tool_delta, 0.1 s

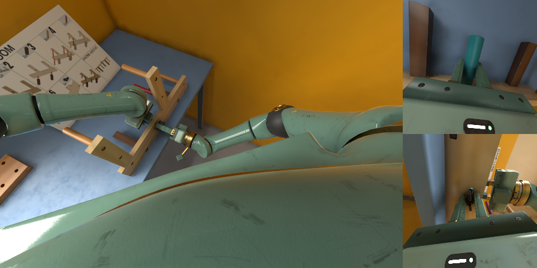R -160 575 276, -91 0 42, -17 -92 -36, 20. L -236 580 312, -18 95 24, 41 -14 90, 26. Base. Camera 632, 2 92 39, 100 -2 0

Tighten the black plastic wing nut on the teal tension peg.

R500500501500499537490 L499500500500501500490 B500500500
